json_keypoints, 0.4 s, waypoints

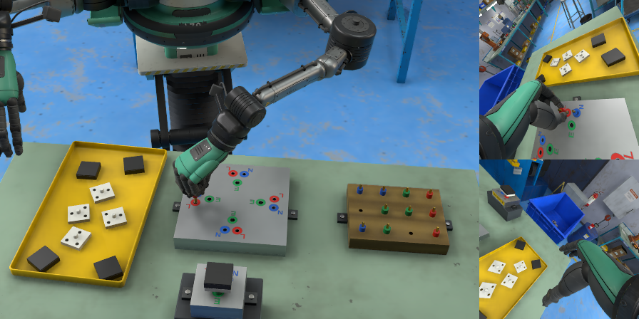R 539 -344 272, 0 0 -100, 100 0 0, 96, tips 15 -12 123, 21 106 124, 4 106 125, -13 107 122, -28 104 102. L 540 -42 68, -1 0 -100, -26 97 1, 1, tips 15 -35 124, 16 -57 125, 7 -45 63, -10 -43 56, -22 -42 51. Base. Camera 1456 -86 997, -73 11 -68, 15 99 0
{"right": {"points": [538.9, -343.9, 392.4, 480.8, -343.9, 272.4, 596.8, -343.9, 272.3], "thumb": [15.0, -12.0, 123.1], "index": [21.1, 105.6, 124.2], "middle": [4.0, 106.3, 125.3], "ring": [-12.5, 106.7, 121.6], "little": [-28.1, 104.4, 102.2]}, "left": {"points": [541.3, -42.6, 188.4, 537.4, -31.9, 68.5, 542.8, -52.2, 68.4], "thumb": [14.9, -34.7, 124.3], "index": [16.0, -56.7, 125.2], "middle": [6.6, -44.7, 62.7], "ring": [-10.0, -42.6, 56.0], "little": [-21.8, -41.8, 51.2]}, "base": [0.0, 0.0, 0.000]}

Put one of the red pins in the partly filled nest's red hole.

{"right": {"points": [538.8, -343.8, 392.4, 480.8, -343.8, 272.4, 596.8, -343.9, 272.4]}, "left": {"points": [541.6, -42.8, 177.7, 538.0, -32.6, 57.7, 543.1, -52.0, 57.6], "thumb": [16.0, -45.8, 120.8], "index": [17.8, -45.4, 121.1], "middle": [6.6, -44.7, 62.6], "ring": [-9.5, -41.4, 57.1], "little": [-21.2, -40.9, 51.9]}, "base": [-0.5, 0.0, 0.000]}
